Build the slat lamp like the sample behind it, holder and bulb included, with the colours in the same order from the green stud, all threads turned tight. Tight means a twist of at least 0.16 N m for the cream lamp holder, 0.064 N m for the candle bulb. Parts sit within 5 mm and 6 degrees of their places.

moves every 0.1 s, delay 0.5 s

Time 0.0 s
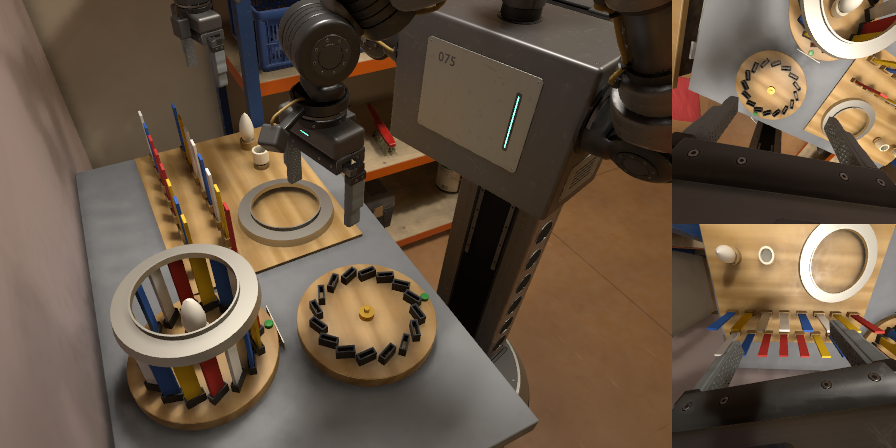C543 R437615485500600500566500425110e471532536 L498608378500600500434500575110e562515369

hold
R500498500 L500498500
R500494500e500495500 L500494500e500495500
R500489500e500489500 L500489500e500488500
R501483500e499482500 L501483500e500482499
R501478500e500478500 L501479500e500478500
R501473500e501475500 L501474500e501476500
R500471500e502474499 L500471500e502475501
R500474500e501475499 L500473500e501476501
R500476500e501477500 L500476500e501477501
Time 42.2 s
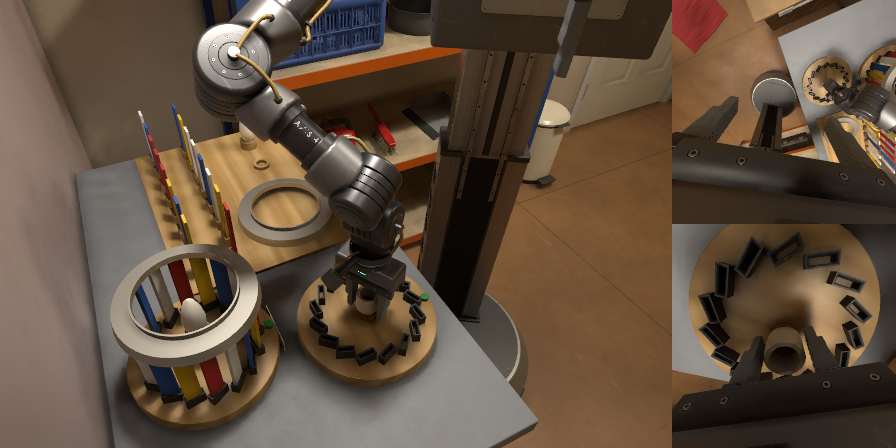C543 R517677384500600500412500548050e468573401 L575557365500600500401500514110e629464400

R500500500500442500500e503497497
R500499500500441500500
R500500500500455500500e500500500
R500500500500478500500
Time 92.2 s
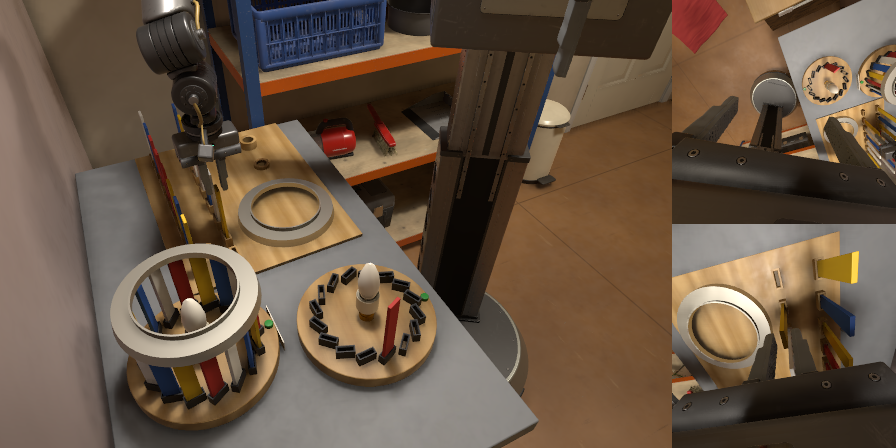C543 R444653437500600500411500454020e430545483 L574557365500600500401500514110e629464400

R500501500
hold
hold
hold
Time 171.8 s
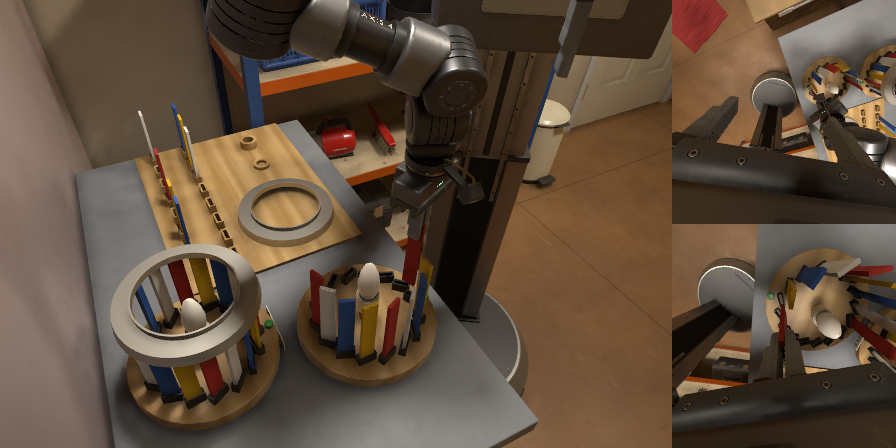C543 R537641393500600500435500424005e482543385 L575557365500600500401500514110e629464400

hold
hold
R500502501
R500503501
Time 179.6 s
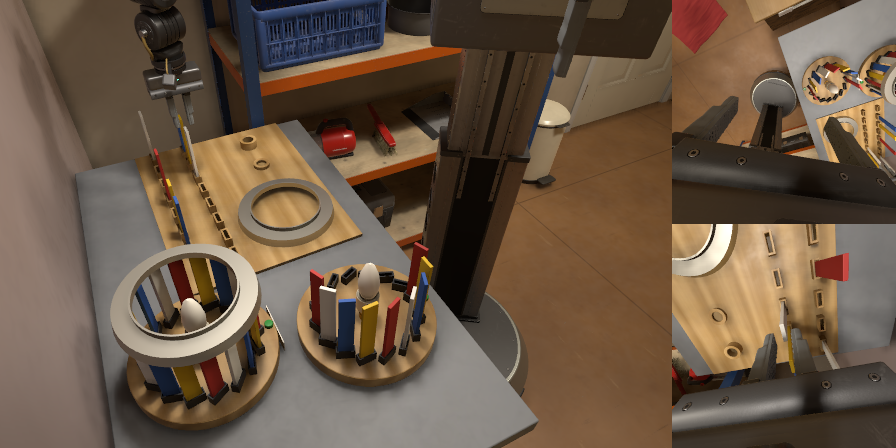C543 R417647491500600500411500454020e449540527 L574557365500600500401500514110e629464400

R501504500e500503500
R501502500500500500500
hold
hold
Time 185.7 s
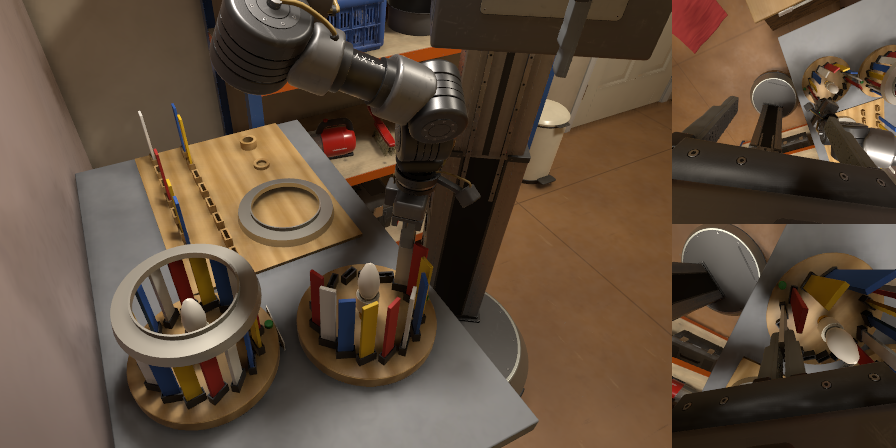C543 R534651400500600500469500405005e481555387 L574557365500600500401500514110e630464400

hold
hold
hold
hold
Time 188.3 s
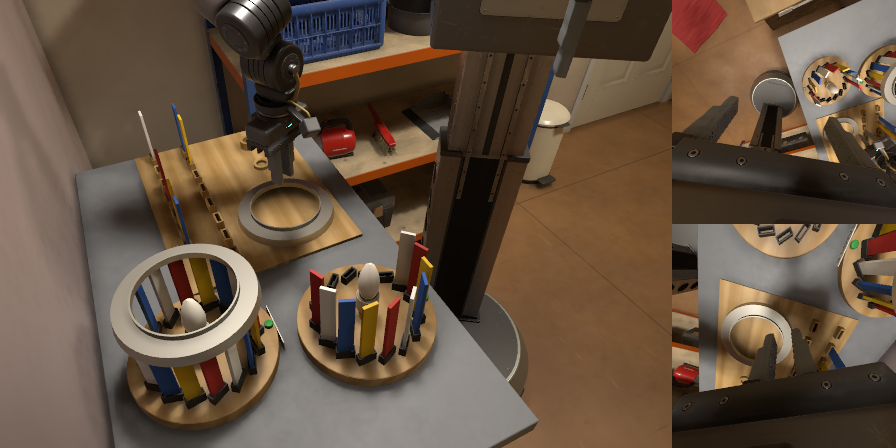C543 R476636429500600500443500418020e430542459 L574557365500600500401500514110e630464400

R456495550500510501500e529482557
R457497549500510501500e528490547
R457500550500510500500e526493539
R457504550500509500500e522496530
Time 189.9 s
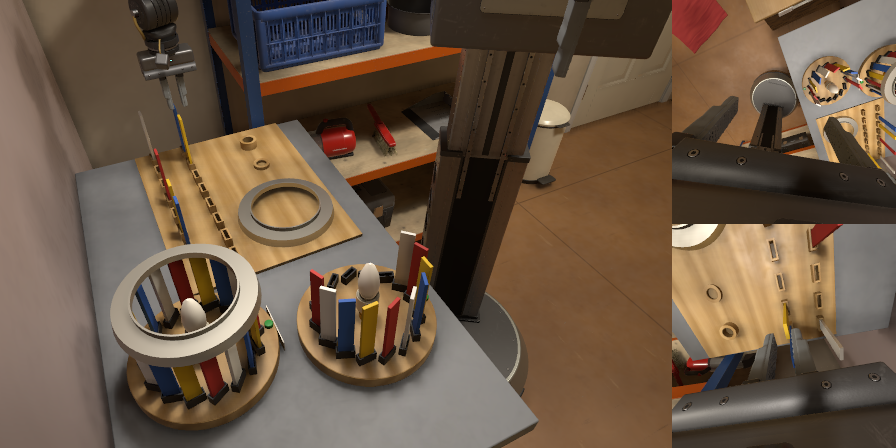C543 R411644504501600499411500454020e452538532 L574557365500600500401500514110e630464400

hold
R500508500500501500500
R500517500
R500522500
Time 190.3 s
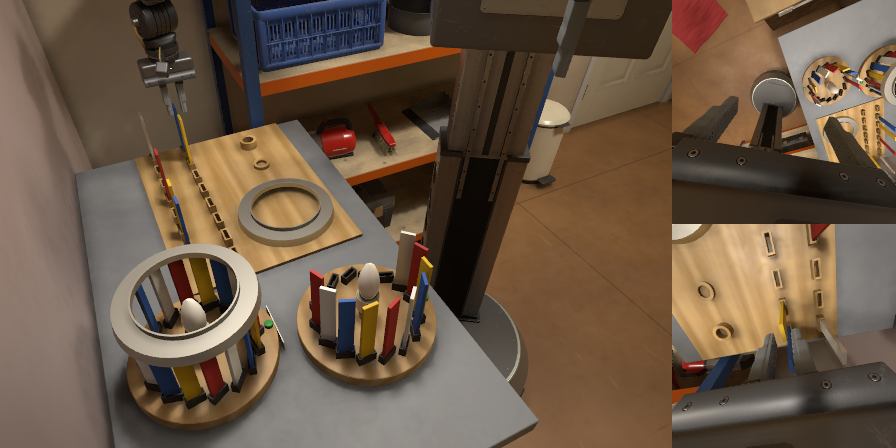C543 R410647504500600500411500454020e451540531 L574557365500600500401500514110e630464400

R500521500
R500515500
R500509500500500500480
R501504500
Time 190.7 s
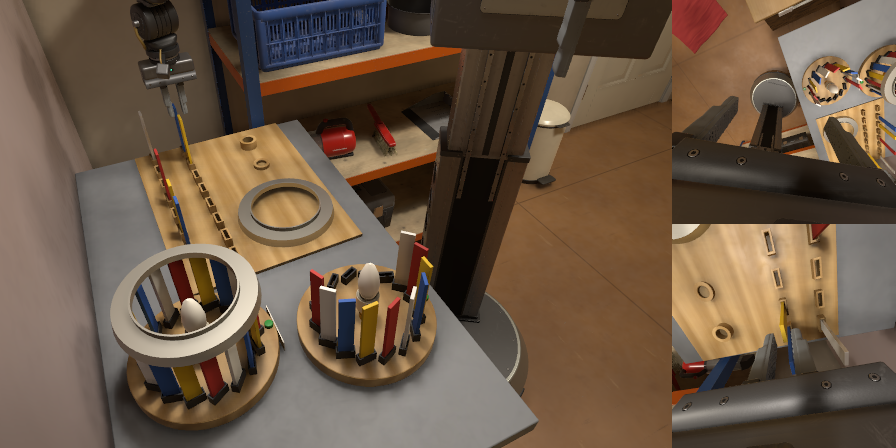C543 R410649505500600500411500455020e451540531 L574557365500600500401500514110e630464400

R501502500
hold
hold
hold
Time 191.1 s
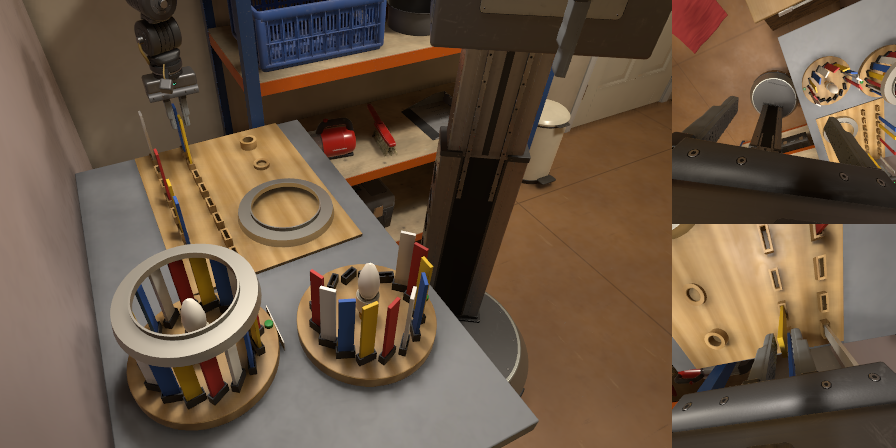C543 R410657505500600500411500455020e449545528 L574557365500600500401500514110e630464400

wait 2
R500489500e503495504
R501478499e504489507
R504469496e506482509
R509467489e506480508
R517467476e505483506
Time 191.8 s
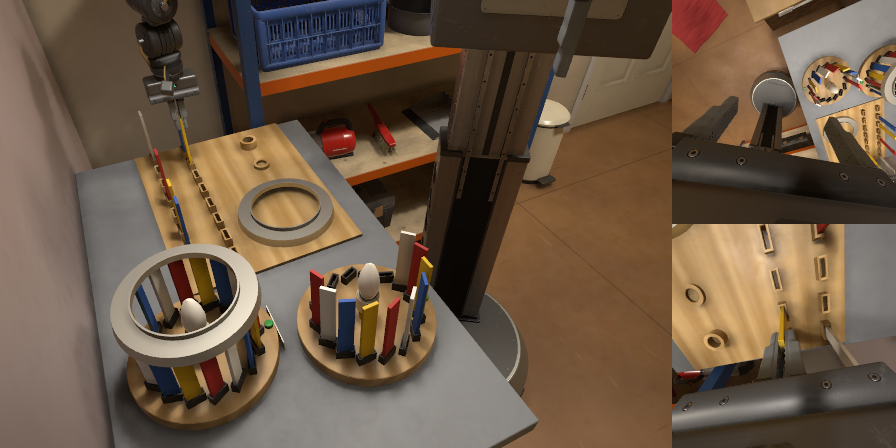C543 R410658505500600500411500455005e449546528 L574557365500600500401500514110e630464400

R526470464
R533475453
R536480449
R537484446500500500500e487500483
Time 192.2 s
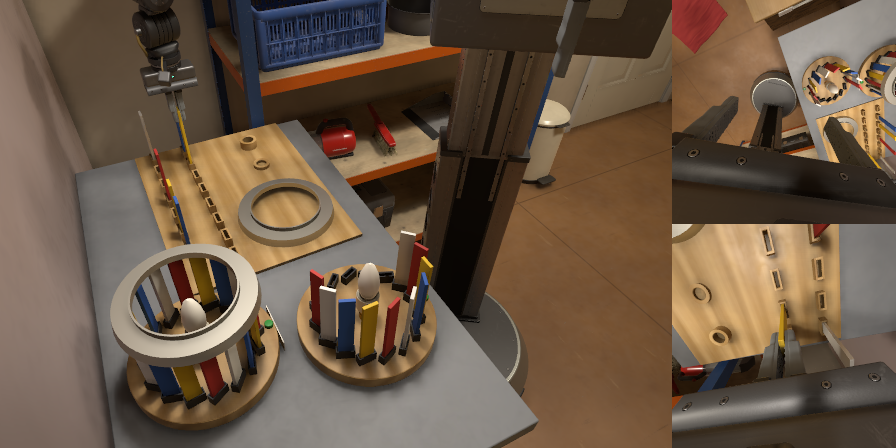C543 R411650504500600500411500455005e451542530 L574557365500600500401500514110e629464400

R539487446e483504477
R539491445e478507468
R539494446
R538496444e472502447
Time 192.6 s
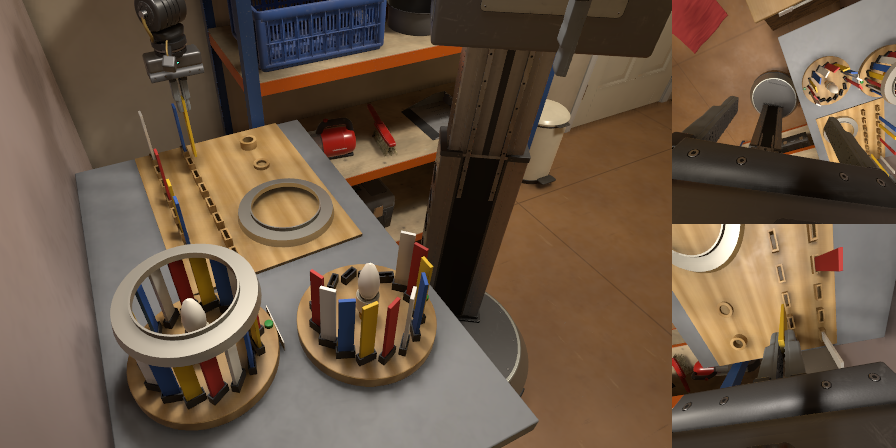C543 R420638491500600500411500455005e452535531 L575557365500600500401500514110e629464400

R539498444e472503439
R540499444
R541499444
R540500445
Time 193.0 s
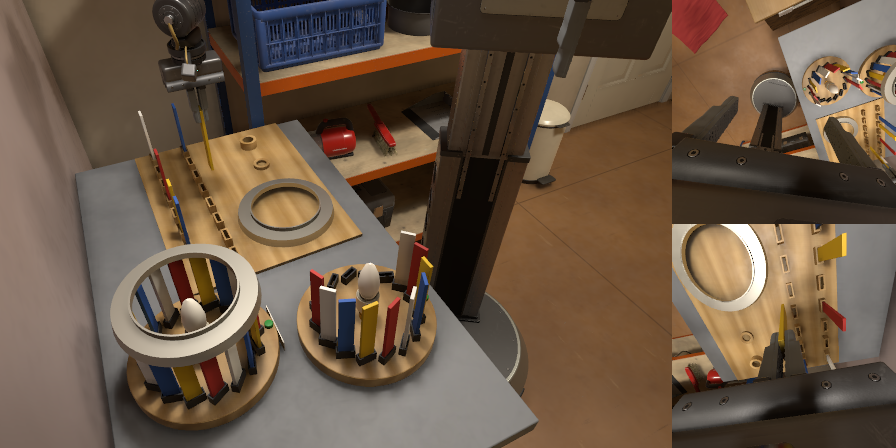C543 R435632469499600500411499455005e445536522 L574556365500600500401500514110e630464400

R540500445
R540499445
R540499445e505507417
R540501445e512495416
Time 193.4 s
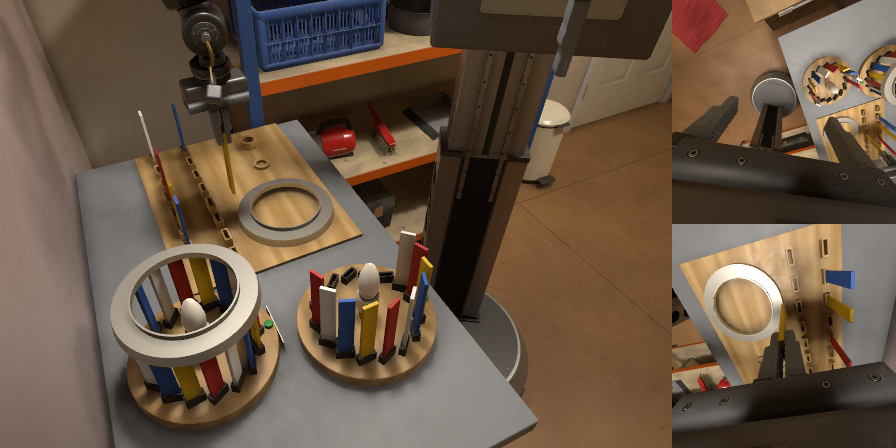C543 R451631446500600500411500455005e434538499 L574556365500600500401500514110e630464400

R539503444500499500500e520486416
R538507446e526488423
R537512448500500500500e530498432
R533519455e529507445
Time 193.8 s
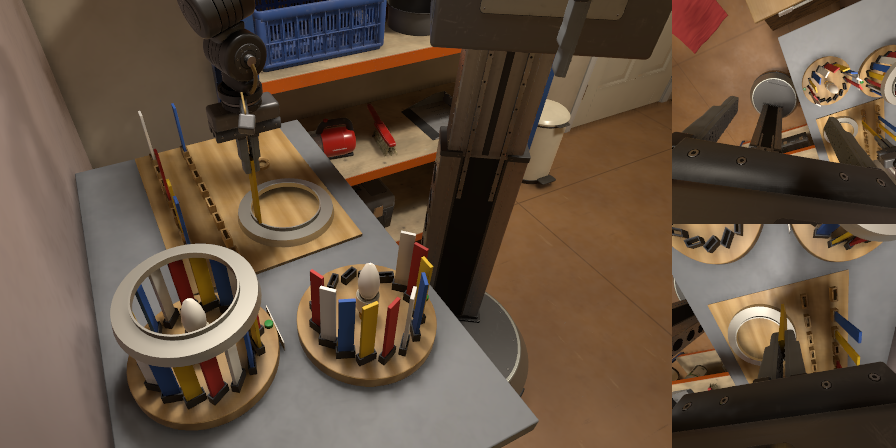C543 R467631424500600500411500455005e430545467 L574557365500600500401500514110e630464400

R526524465
R516525478
R507521490
R502513498
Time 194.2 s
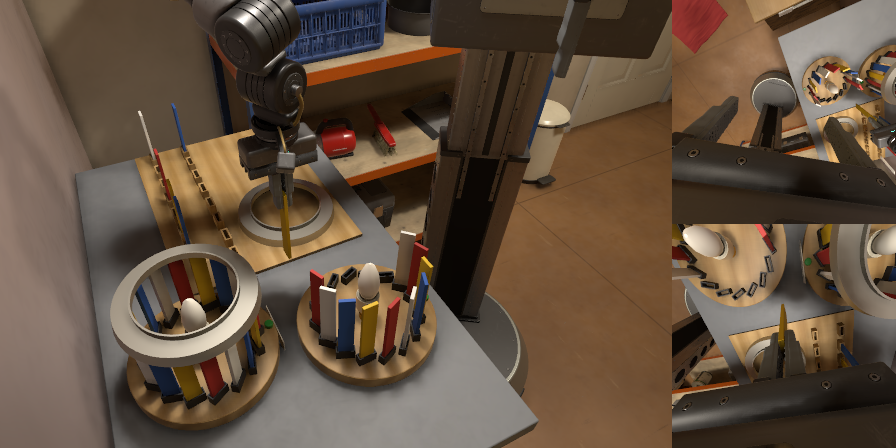C543 R483633402500600500411500454005e437542433 L574557365500600500401500514110e630464400

hold
hold
hold
R500500500
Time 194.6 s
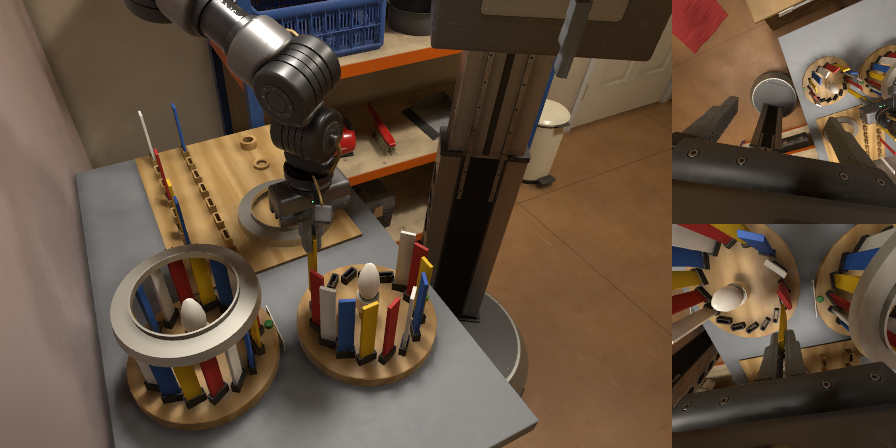C543 R494642386500600501411500455005e448546415 L575557365500600500401500514110e630464400

hold
hold
R500501501
R501503501
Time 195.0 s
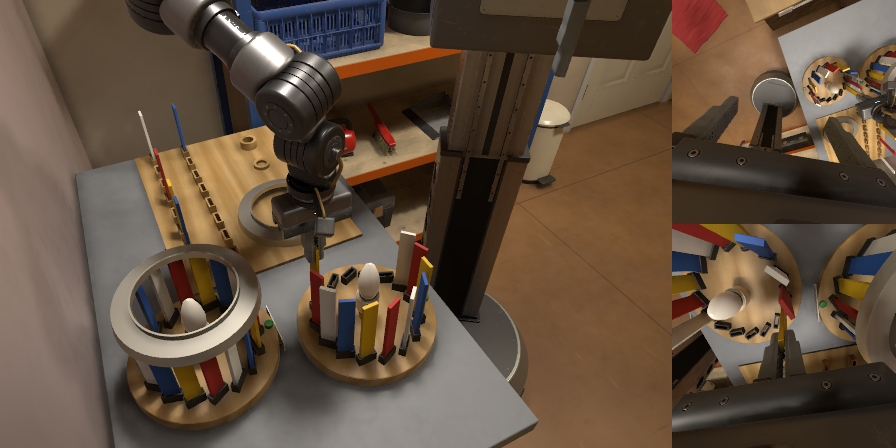C543 R494645386500600500411500455005e448548414 L574557365500600500401500514110e630464400

R501504500
R500505500
R500505500
R500505500
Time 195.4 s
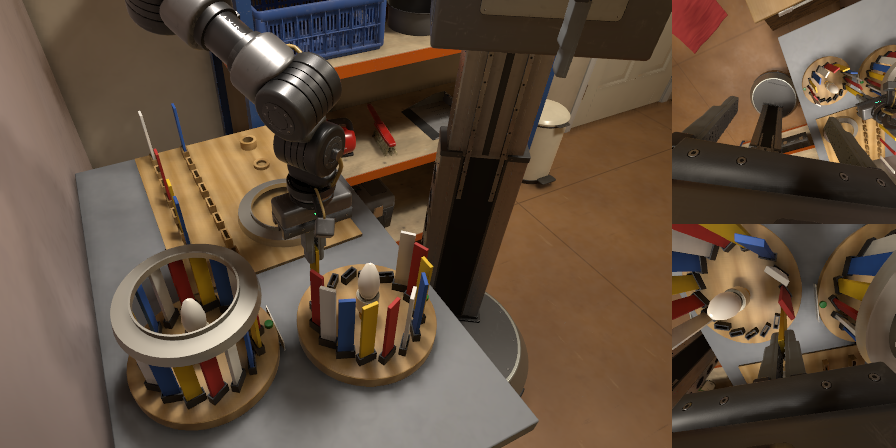C543 R494645386500600500411500455005e448548414 L574557365500600500401500514110e630464400

R500505500
R500505500
R500505500
R501505500
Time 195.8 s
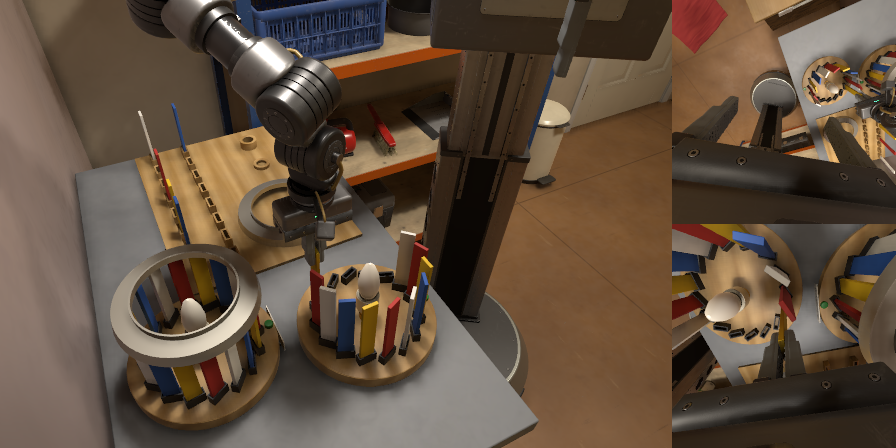C543 R494647386500600500411500455005e448549414 L575557365500600500401500514110e630464400

R501505500
R500505500
R500503500500500500515
hold
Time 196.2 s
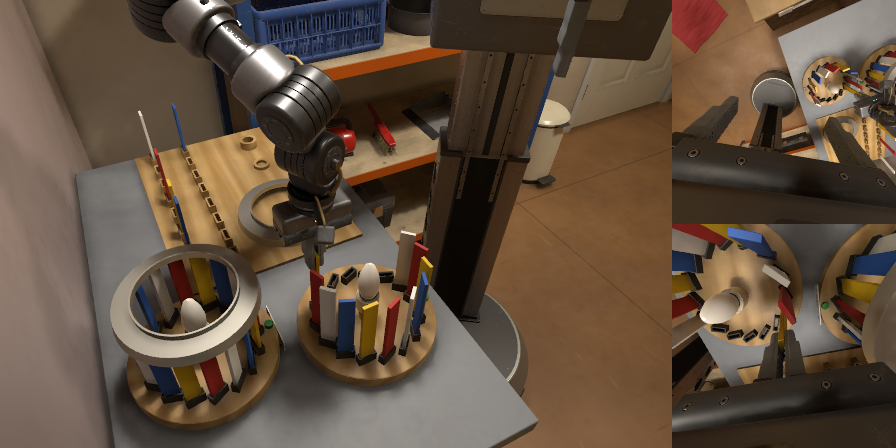C543 R494649386500600500411500455005e449551414 L574557365500600500401500514110e630464400

hold
hold
hold
hold
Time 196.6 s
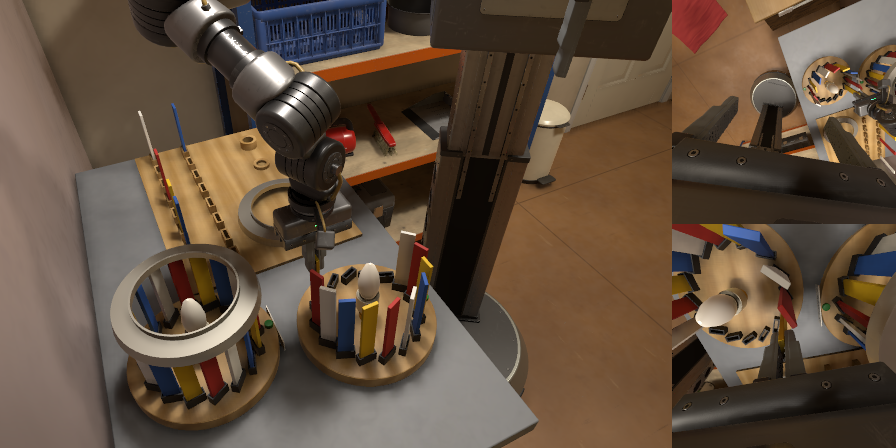C543 R494651386500600500411500455005e449552413 L574557365500600500401500514110e630464400

hold
hold
hold
hold
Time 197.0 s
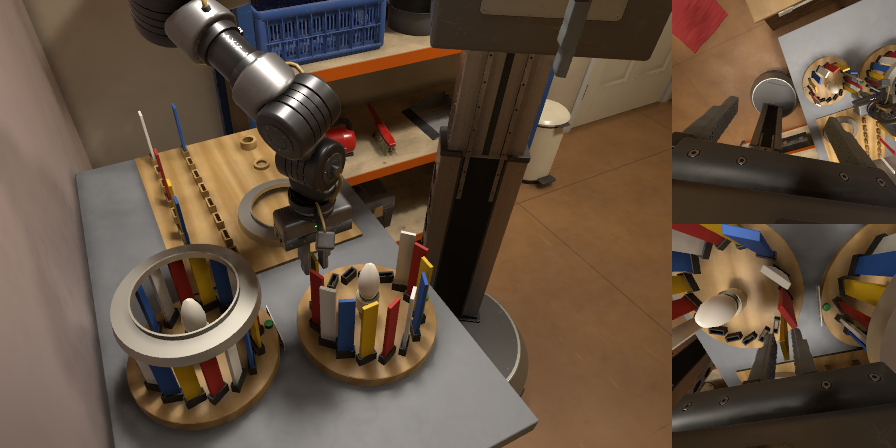C543 R494651386500600500411500455020e449552413 L574557365500600500401500514110e630464400

hold
hold
hold
hold
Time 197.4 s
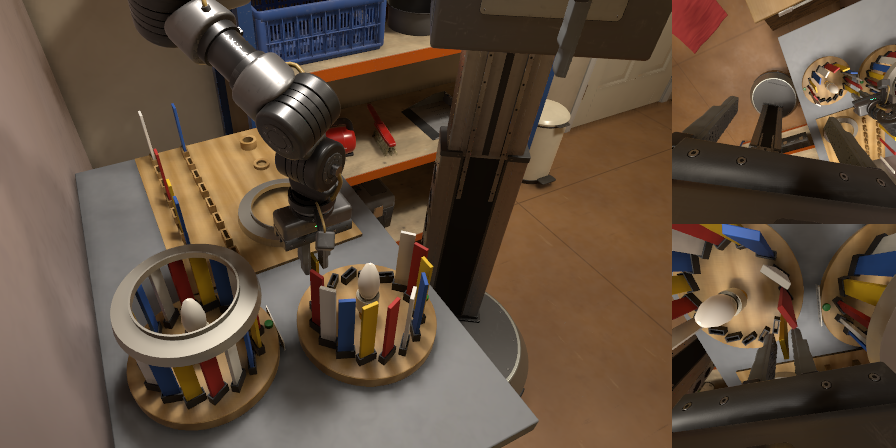C543 R494651386500600500411500455020e449552413 L574557365500600500401500514110e630464400

hold
hold
R500490500
R500478501
